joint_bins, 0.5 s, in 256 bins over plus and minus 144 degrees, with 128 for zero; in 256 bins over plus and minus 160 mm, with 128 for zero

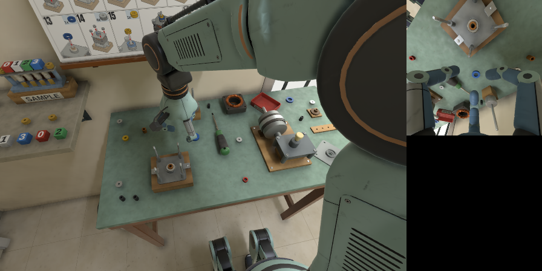R joints -26 9 100 -7 61 10, 401 187 126, -1 -3 -100, 94 33 -1, 51, tips 0 -38 141, 26 15 133, -27 16 133. Torso joints 150. Base. Camera 55 196 571, 57 -12 -81, -20 -98 0

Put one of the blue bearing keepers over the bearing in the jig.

132 132 127 129 124 128 78 128 131 125 126 127 128 129 128 128 128 128 128 128
